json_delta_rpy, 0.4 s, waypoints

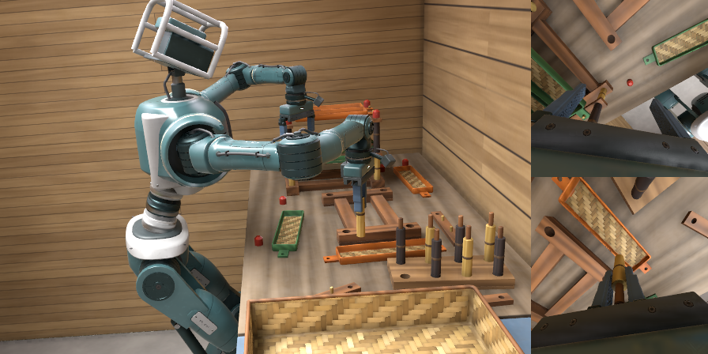R 449 -257 938, 0 -1 -100, -64 -77 1, 21. L 401 170 1019, 0 1 -100, -87 -50 0, 110. Base. Camera -26 -1527 1478, 17 93 -31, 98 -20 -8

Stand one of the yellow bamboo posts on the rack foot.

{"right": {"position": {"x": -12.2, "y": 74.6, "z": -1.8}, "rotation": {"roll": 0.6, "pitch": 0.0, "yaw": 14.1}, "grip": 0.00}, "left": {"position": {"x": 0.1, "y": -0.2, "z": 0.1}}}
